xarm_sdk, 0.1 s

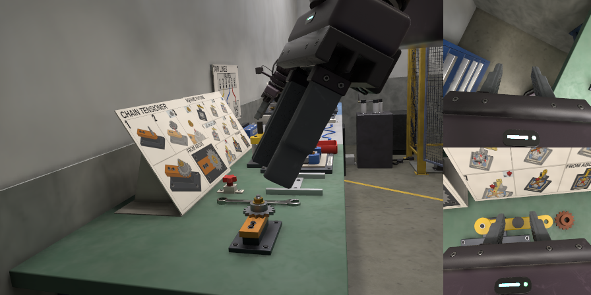R 243 -740 174, 52 -20 -83, -37 -93 0, 40. L 412 350 253, 50 0 -87, 0 -100 0, 48. Base. Camera 468 627 319, -5 -98 -18, -99 7 -8
right.set_servo_cartesian([242.5, -739.7, 174.2, -179.7, -33.9, -21.8])
right.set_gripper_position(313)
left.set_servo_cartesian([411.8, 349.6, 253.2, 179.9, -29.8, -0.1])
left.set_gripper_position(371)
base.move(0.0, 0.0, 0.0)

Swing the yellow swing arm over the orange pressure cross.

right.set_servo_cartesian([243.1, -739.8, 172.0, -179.7, -33.8, -21.8])
left.set_servo_cartesian([412.1, 349.3, 253.2, 179.8, -29.7, 0.0])
base.move(-0.1, 0.1, 0.0)
